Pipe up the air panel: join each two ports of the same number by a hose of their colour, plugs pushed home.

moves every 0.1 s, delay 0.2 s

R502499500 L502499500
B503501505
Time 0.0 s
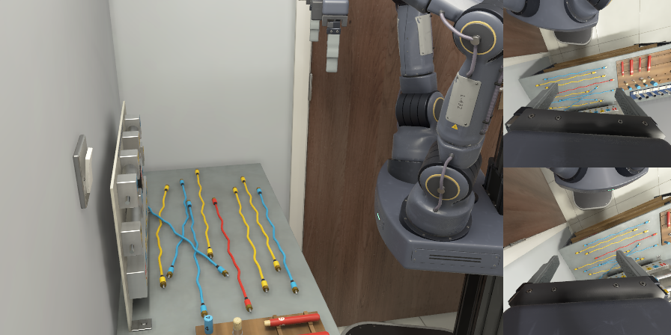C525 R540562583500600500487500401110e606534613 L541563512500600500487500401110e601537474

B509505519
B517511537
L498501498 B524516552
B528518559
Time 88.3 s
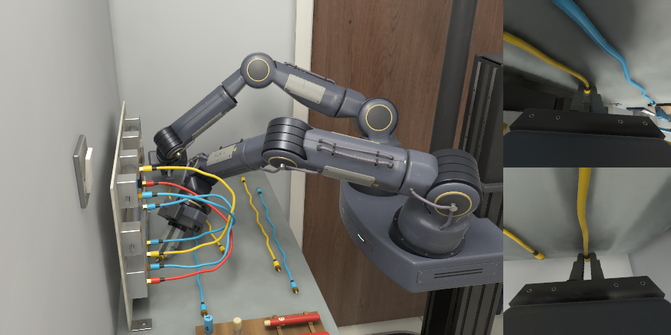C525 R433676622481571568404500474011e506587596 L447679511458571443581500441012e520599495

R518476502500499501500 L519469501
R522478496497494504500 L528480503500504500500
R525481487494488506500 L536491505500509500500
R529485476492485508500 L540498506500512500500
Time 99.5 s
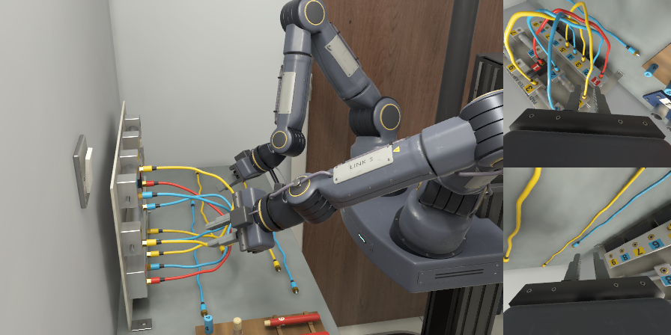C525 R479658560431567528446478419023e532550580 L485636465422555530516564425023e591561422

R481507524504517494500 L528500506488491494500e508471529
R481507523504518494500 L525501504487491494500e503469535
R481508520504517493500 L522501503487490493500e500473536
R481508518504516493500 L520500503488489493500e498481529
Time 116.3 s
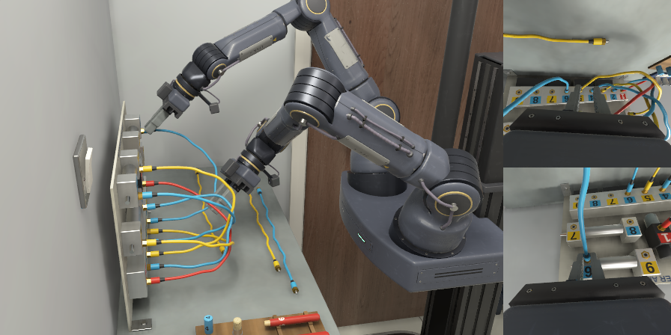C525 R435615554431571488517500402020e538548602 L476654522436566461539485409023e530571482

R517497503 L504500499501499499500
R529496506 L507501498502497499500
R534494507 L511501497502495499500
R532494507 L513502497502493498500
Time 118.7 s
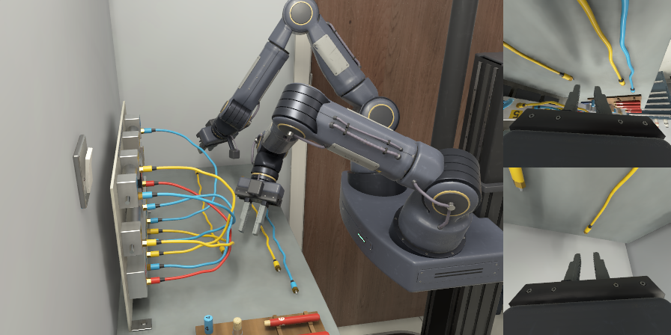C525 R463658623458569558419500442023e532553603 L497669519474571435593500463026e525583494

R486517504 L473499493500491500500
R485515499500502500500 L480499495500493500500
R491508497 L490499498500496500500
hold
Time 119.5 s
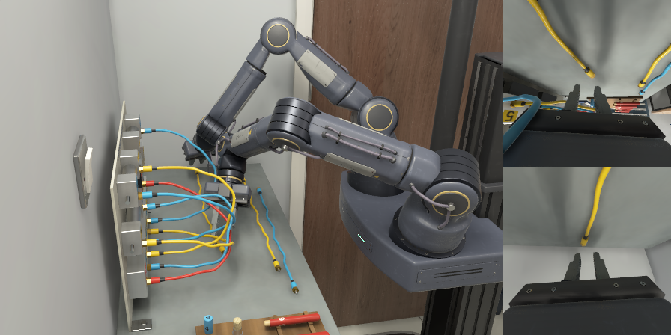C525 R456670628471571564409500458023e519566602 L482670517487571431598499481026e523590497

R502520502e489513495 L501521498500497501500
R501523501 L501523498
R500517499 L501518499
R502509500 L502510500
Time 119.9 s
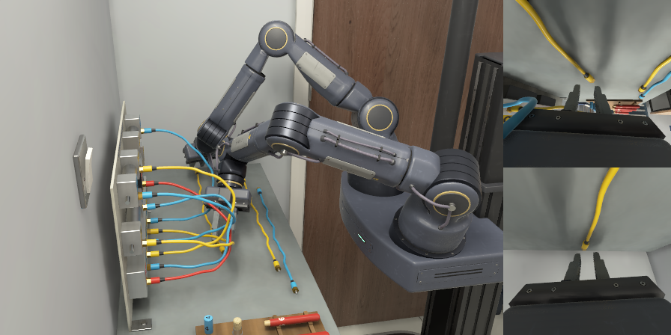C525 R456674629471571564409500458023e517568601 L482674516488571430599500484026e522593497

hold
hold
R501500499500501500477 L501501500501500500492
hold
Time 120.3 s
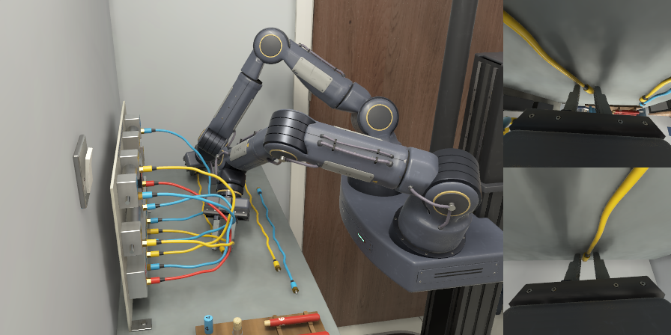C525 R456679629470571564409500458023e515571600 L482679516489570430599500484026e521596498

R501499499500500500500
hold
L501500500
hold
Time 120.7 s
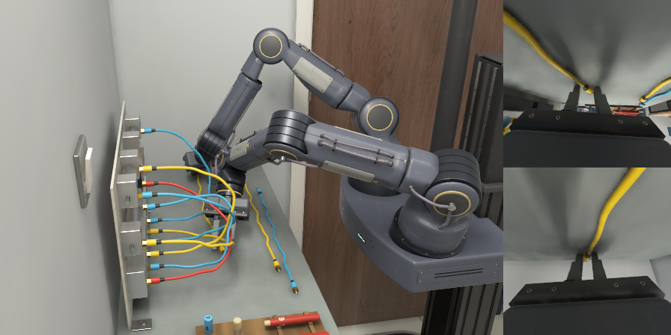C525 R456679628471571565409500459012e515572600 L482679516489571430599500484026e521596498

hold
hold
L501501499500500500491
L501501500500500500491
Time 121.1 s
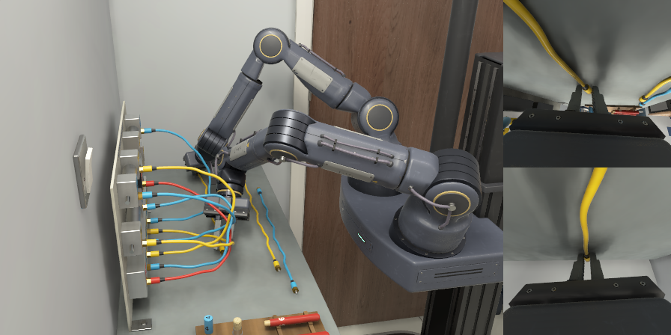C525 R456679628471571564409500459010e515571600 L482679516489571430599500484019e521596498

L501501500501500500482
L501501499
hold
hold
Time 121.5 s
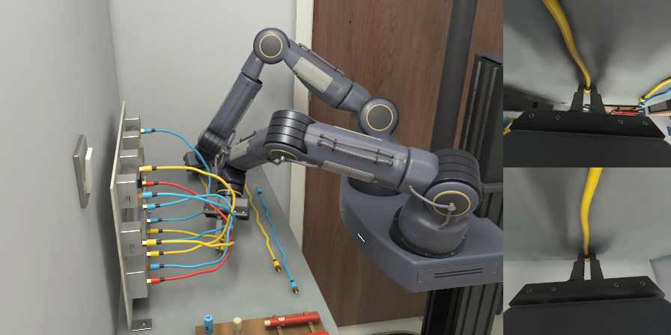C525 R456679628471571564409500459010e515571600 L482679516489571430599500485012e521596498

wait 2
R503489500 L504490499
R507478501 L507478500
R513469502 L513468501
R518467502 L518468502499501501500
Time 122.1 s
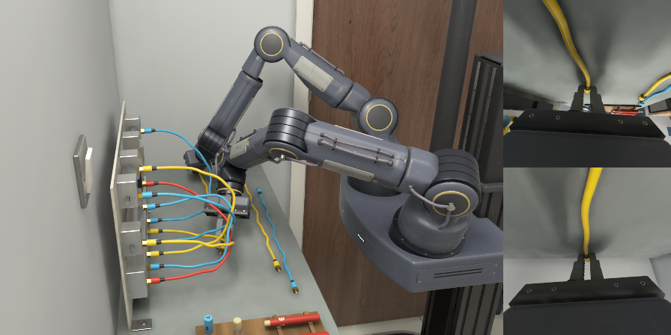C525 R456676629471571564409500458010e516570600 L483676516489571431599500484011e521595498

R518469501500499500500 L516468503500508502500e513466497
R516473499499498499500 L512471505502514504500
R514477496499497499500 L509473506502517505500
R512479494499496499500 L506475507502518505500
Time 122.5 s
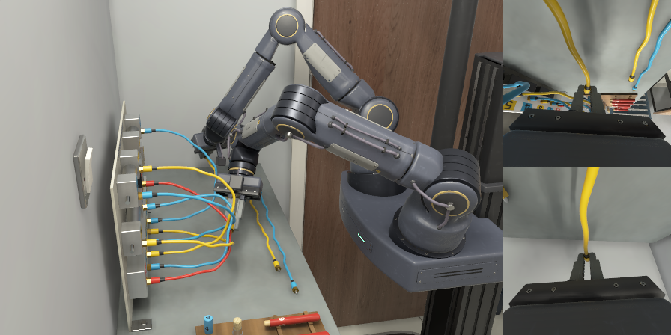C525 R463663629470571564410500457010e525559602 L489663518482571432597503476011e525583496

R511482493499495499500 L503477508503518505500
R510484492499494499500 L501479509503518505500
R509486489499493499500 L498480509503518505500
R508488488499492499500 L496481510503518505500
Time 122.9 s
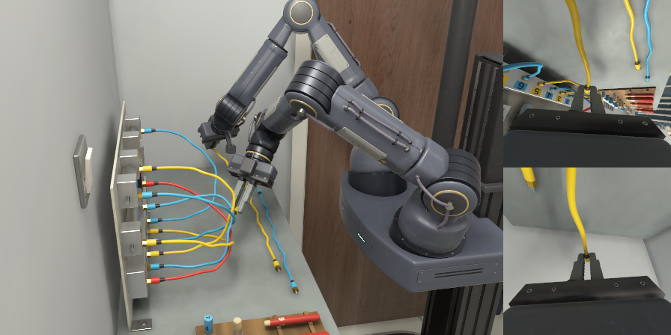C525 R468655627467573560413501452010e534552604 L491653521460571443587511452011e532570492

R507490488500492499500 L494484510503518505500e509489483
R506492487500492499500 L493486509503518505500
R506493486499492500500 L490487509504518504500
R506494486499492500500 L488488509504518504500
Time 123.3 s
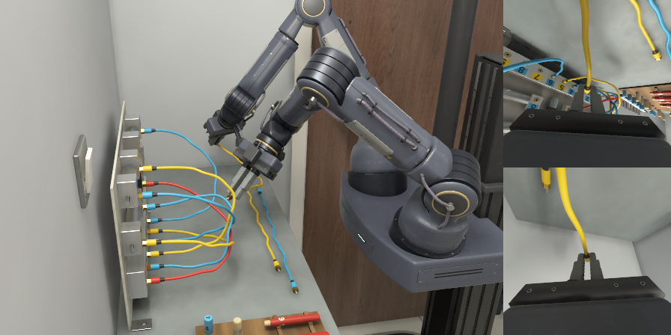C525 R471650622461574556419501441010e541548606 L488645526441570460570519431011e537563486

R506496485500491499500 L486492509504518504500
R504496484500490500500 L483495509504518504500
R504497484500491500500 L480498508504518503500
R505498484500491500500 L478502508504519502500
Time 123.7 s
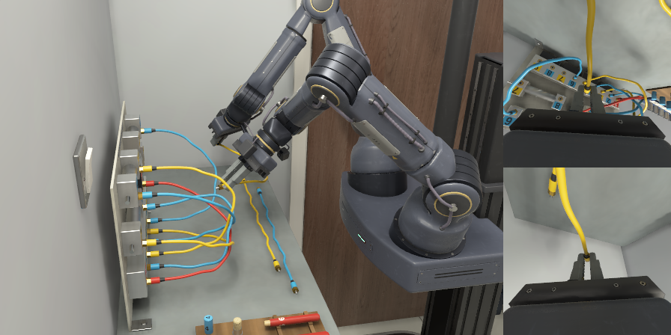C525 R473649616455574549427502431010e546545606 L482641530429567481547527416011e540560478

R505499484500491500500 L474508508504519501500
R504499485500491501500 L470513507504517500500
R503499485500491501500 L466521506503511500500
R504499484500491500500 L464528505
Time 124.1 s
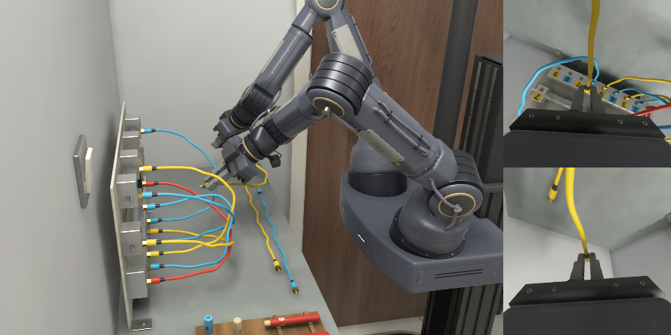C525 R474648609448574543437501422010e549544606 L472644534425566505523533408011e539562470

R504499485500492501500 L462532504
R504499486500493501500 L462531504
R503499488500493501500 L468526503
R503499489500494501500 L476520503
